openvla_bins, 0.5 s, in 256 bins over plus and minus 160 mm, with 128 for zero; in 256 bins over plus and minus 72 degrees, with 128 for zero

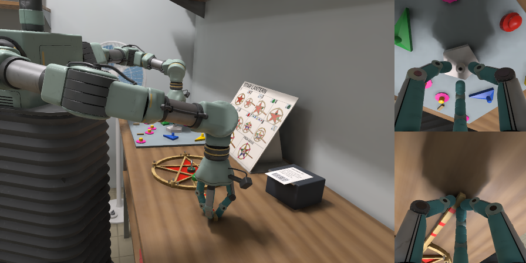R 36 202 751, -6 96 28, -96 2 -29, 7, tips 0 -17 146, 6 6 143, -6 6 143. L -106 -53 1429, -6 96 28, 99 8 -8, 33, tips 0 24 147, 21 -12 147, -22 -12 147. Base. Camera 418, 6 -96 -28

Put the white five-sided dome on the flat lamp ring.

128 128 128 128 128 128 0 128 128 128 128 128 128 128 128 128 127 138 131 128 128 128 30 128 125 127 124 130 126 132 130 126 128 128 128
